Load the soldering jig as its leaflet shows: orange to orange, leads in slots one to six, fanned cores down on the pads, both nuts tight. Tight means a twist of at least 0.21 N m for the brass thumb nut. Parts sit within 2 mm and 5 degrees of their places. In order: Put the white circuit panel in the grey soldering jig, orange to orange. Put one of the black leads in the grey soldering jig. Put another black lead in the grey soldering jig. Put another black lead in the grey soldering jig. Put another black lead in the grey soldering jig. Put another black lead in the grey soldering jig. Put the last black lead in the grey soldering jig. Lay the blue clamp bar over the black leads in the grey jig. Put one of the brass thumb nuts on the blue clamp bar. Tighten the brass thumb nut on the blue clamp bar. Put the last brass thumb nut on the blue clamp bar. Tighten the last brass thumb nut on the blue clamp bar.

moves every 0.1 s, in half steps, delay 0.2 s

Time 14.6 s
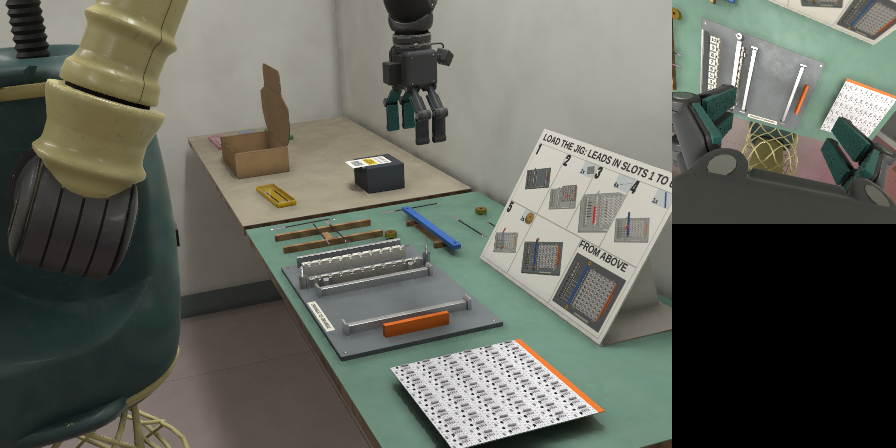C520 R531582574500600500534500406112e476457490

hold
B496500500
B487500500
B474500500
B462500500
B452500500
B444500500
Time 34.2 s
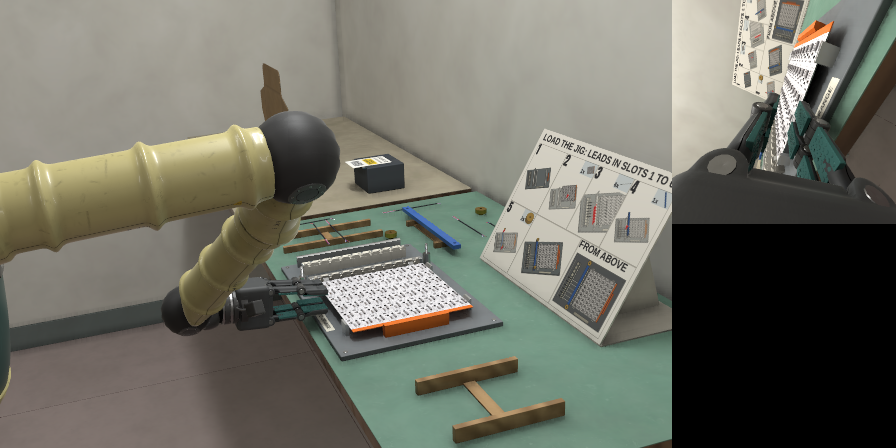C520 R482648567594510531490599497026e487560481

R502428500498500506500
R502456500498500504500
hold
hold
R500500502
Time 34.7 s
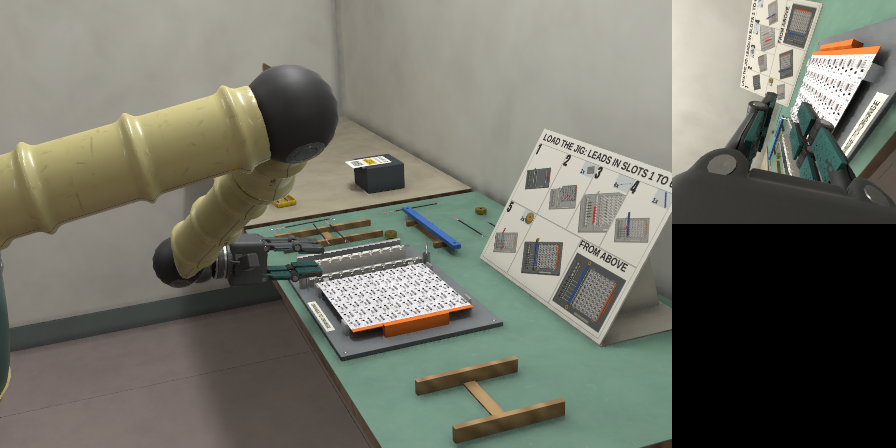C520 R482632567594516531485599495030e487549475

R502498498500498498500
R516498482494484498500
R532496462486470496500
R550492440478452494500
R560490426472440494500
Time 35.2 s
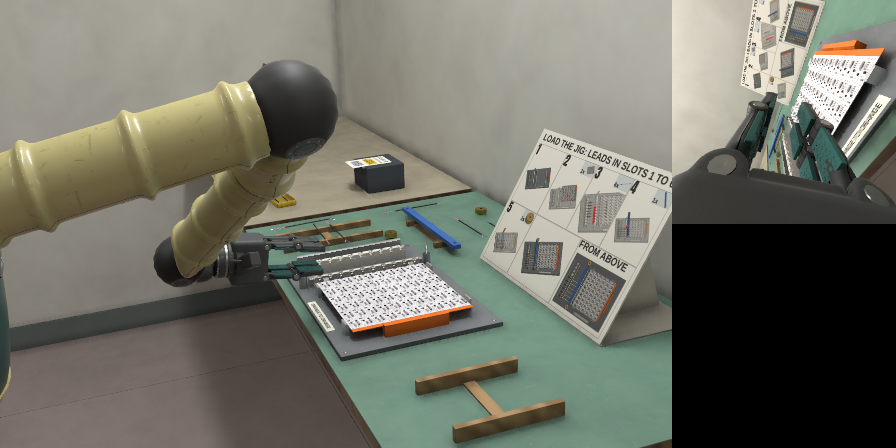C520 R483632566592516535486599492030e487546472

R562490420470436494500
R562490418468434492500
R558492418468436494500
R552492418468438494500
R542494422470446494500
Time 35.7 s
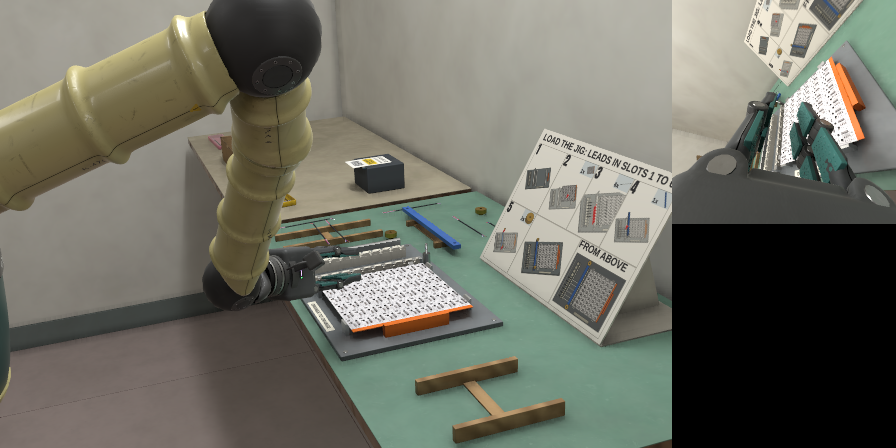C520 R498629548565523572504594466030e484521437

R530498428472454496500
R524498434474458496500e470520368
R516498448478468496500e476534384
R510498460484480496500e484540410
R500498474490484498500e488550420
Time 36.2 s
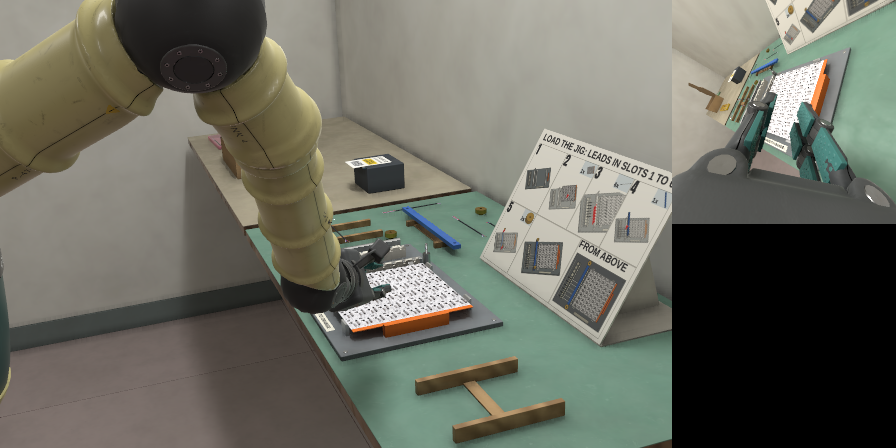C520 R508628528529541587529582451030e475515399

R498500478490484498500e488564416
R506500474490488496500e488536448
R510498472492490496500e488466506
R502498476490488498500e488418552
R496498480488486498500e486406568
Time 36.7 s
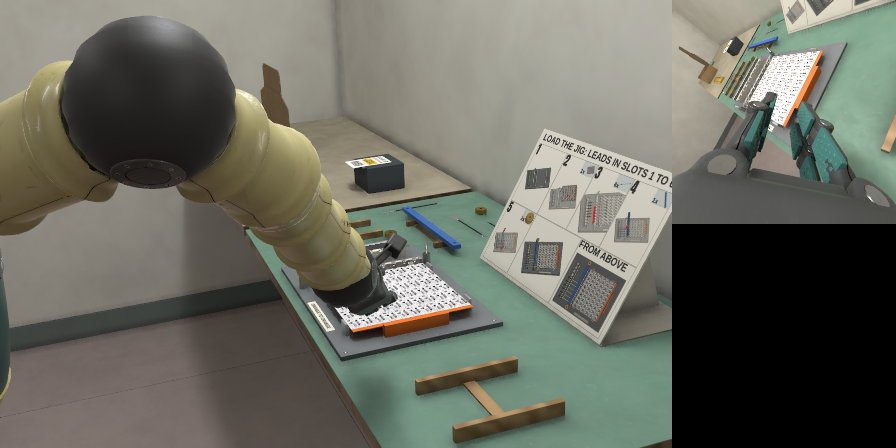C520 R509628519517550585540575447030e471527379

R496498470488482496500e482402578
R496498448482476494500e470386598
R492498430474470492500e460382608
R484496422470468488500e456392606
R474496406466464486500e450400600
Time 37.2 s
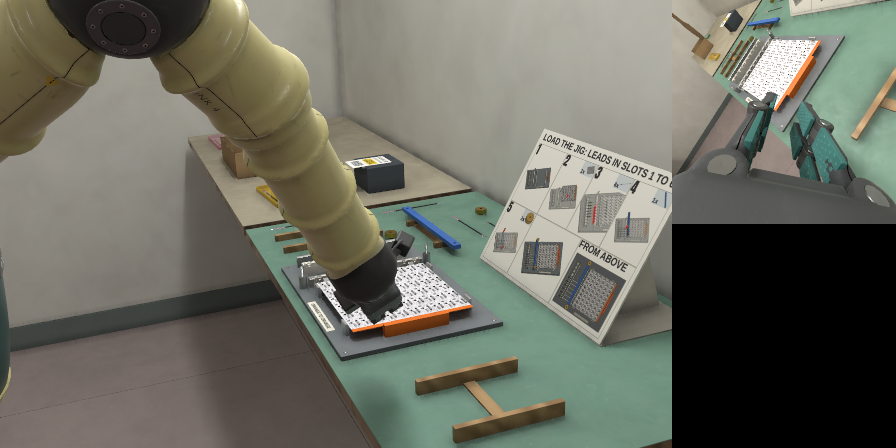C520 R510628510506559581551568447030e466503396

R464500390462462484500e442408596
R456502382460462482500e438418584
R448500384458464482500e438428574
R444498386460466482500e438432580
R444500386460468480500e438438616
